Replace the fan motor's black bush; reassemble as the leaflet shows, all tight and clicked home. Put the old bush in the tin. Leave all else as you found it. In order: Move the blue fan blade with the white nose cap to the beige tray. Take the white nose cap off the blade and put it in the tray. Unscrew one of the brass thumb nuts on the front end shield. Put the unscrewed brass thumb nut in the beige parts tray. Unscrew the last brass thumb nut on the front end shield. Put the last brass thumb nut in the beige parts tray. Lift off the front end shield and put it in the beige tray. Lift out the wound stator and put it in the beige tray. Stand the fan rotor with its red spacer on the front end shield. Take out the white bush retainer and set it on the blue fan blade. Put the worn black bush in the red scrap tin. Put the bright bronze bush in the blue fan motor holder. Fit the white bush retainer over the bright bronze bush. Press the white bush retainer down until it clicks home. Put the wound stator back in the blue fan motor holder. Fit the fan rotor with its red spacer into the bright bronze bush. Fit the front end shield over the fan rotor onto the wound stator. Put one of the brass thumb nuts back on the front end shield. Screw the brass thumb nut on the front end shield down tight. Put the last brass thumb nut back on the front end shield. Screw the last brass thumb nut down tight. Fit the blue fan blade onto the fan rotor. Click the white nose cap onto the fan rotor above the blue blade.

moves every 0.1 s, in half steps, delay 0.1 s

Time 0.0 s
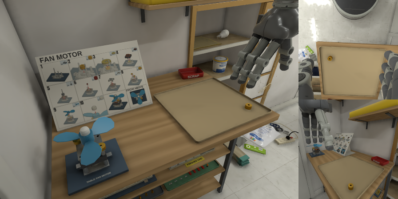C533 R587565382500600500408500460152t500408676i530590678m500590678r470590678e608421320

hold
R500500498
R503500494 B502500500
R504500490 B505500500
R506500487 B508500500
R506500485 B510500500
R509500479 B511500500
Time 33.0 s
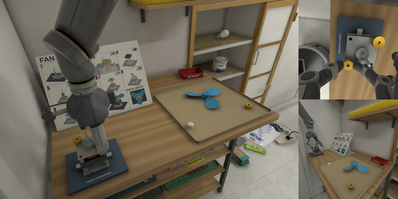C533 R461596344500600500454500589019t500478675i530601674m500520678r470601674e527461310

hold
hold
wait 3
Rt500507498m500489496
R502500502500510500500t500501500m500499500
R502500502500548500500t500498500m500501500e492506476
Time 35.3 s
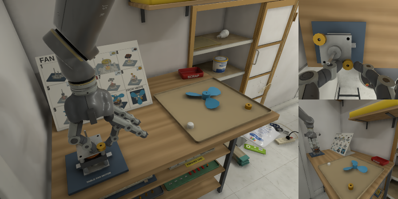C533 R461596344500600500593500538022t500476676i530623658m500521678r470624658e521467293

R502500500500490500500t500505498i500499500m500491497r500499501
R502500500500452500500t500510496i500495504m500483493r500495505
R500500500500414500500t500514495i500493506m500479491r500492506
R500498500498396500500i500492506r500492507
R500498500498394500500t500514495i500492506m500479492r500492506
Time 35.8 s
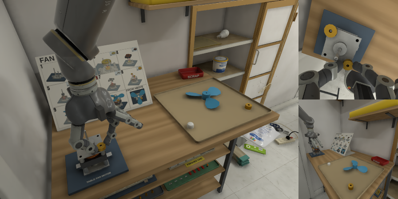C533 R461596344500600500558500582019t500477675i530618663m500519677r470617663e523465299

R502500500500396500500i500492506r500492506
R502498500500394500500i500492505r500492506
R502498500500394500500i500492505r500492505
R502500500500402500500i500492505r500493504
R502500500500442500500i500492505r500497502
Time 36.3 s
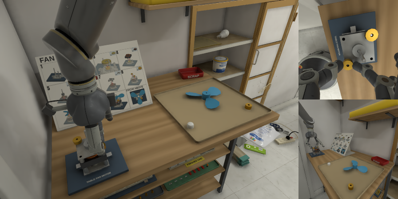C533 R461596344500600500471500596019t500477675i530607670m500519678r470607671e526462308

R502500500500482500500i500492505r500496502
Ri500494503r500496502
Rr500498501
Rt500510497i500499500m500484494r500499500
Rt500503499i500502499m500494498r500502499
R502500500500510500500t500499500m500501500
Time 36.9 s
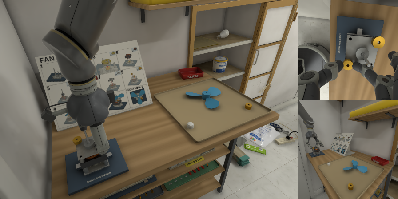C533 R461596344500600500455500589019t500477675i530598675m500520678r470602673e527461310

R502500500500548500500t500498500m500502500
R502500500500588500500t500497500m500503500
R500500500500604500500
R500500500500606500500
R500500500500606500500i500507496m500502500r500506496
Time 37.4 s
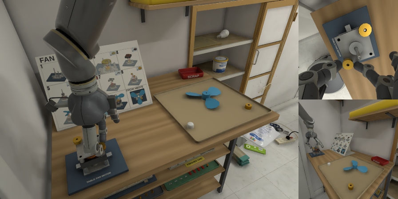C533 R461596344500600500520500598026t500474676i530600674m500523678r470604672e524463303

R500498498500606500500i500514492r500511492e487516455
R500498500500606500500r500511493
R500500500500598500500i500512492r500511493
R500500500502558500500i500507494r500509493
R500500500502518500500r500506494
